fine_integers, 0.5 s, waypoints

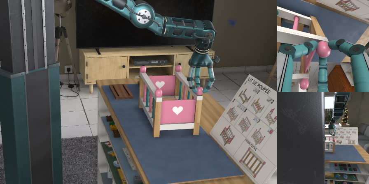R 417 434 210, 19 -20 -96, 66 -70 28, 25, tips 0 -20 152, 18 10 152, -18 10 152. Base. Camera 1213 -927 795, -59 72 -36, 76 65 4
41683,43404,20965,26692,10678,1441,2471,0,-2040,15175,1800,1039,15170,-1799,1039,15195,0,0,0

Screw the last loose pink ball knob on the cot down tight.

41797,43324,20979,28106,-5594,-799,970,0,-1062,14750,611,346,14580,-594,336,14594,8,0,-5
